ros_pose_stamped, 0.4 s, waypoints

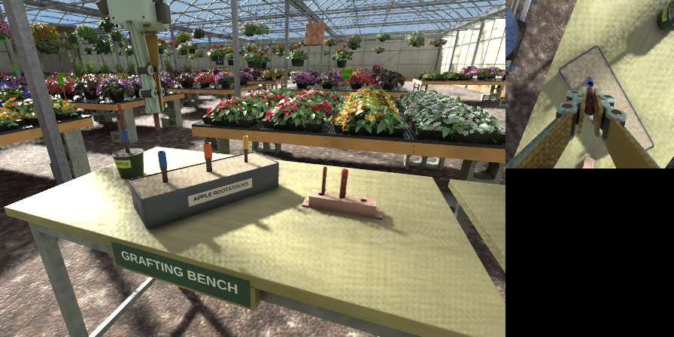R 852 112 1094, 0 0 -100, 95 32 0, 11. Camera 335 -364 1173, 86 37 -36, 39 -92 -2
pose: {position: {x: 0.8521, y: 0.1122, z: 1.0941}, orientation: {x: -0.585, y: -0.811, z: 0.002, w: 0.000}}
gripper: {position: 0.0105}

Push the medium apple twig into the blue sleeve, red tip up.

pose: {position: {x: 0.8527, y: 0.1115, z: 1.0749}, orientation: {x: -0.585, y: -0.811, z: -0.001, w: 0.002}}
gripper: {position: 0.0002}
